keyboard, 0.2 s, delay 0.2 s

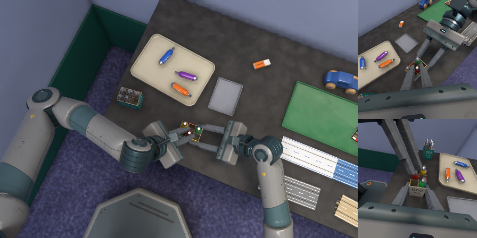R 62 1013 167, -74 61 28, 35 0 94, 49. L 31 954 161, 53 78 34, 54 1 -84, 17. Camera 1050, 0 98 21, 100 0 0

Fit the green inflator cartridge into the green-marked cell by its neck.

R> x5 L> d14 r2 w7 e2
